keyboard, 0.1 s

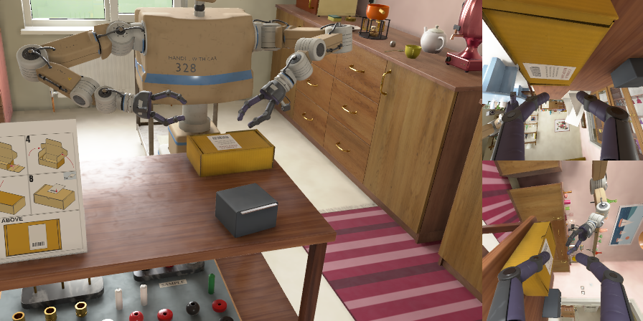R -154 553 1454, 100 8 1, 8 -99 -13, 40, tips 0 -28 146, 0 29 147. L 52 547 1385, -65 64 -40, 52 0 -86, 43, tips 0 30 146, 0 -29 147. Base. Camera 1497, 3 44 90, 100 -6 0

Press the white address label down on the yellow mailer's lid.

R> x1 L> d17 r7 w14 x1 index 0 1 0
